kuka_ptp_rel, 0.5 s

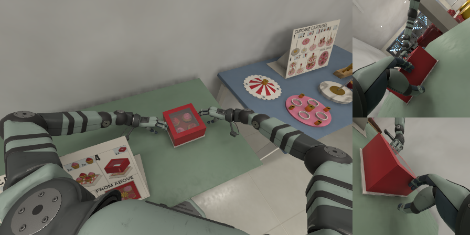R joints 74 31 76 67 6 -38 -114, 564 -26 51, 8 51 -86, 14 84 52, 51, tips 12 8 104, 20 71 105, 5 71 105, -8 34 55. L joints 80 65 58 98 -6 -37 -118, 442 177 49, 12 -53 -84, -22 81 -55, 50, tips 13 -8 105, 20 -71 106, 5 -71 106, -8 -34 56. Torso joints 785. Base. Head 14 55. Camera 124 19 658, 56 14 -82, 24 -97 0

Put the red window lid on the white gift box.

R: PTP_REL {A1 3.54, A2 3.19, A3 -0.34, A4 2.47, A5 1.33, A6 -0.72, A7 1.69}
R: GRIP(53.0)
R: SET_index({index_x 0.0, index_y -1.1, index_z 0.2})
L: PTP_REL {A1 4.90, A2 5.27, A3 -1.28, A4 4.22, A5 3.81, A6 -1.24, A7 -0.75}
L: GRIP(80.3)
L: SET_thumb({thumb_x -0.1, thumb_y 11.0, thumb_z 0.0})
L: SET_index({index_x 0.0, index_y -10.1, index_z 0.1})
L: SET_middle({middle_x -0.6, middle_y -17.3, middle_z -1.9})
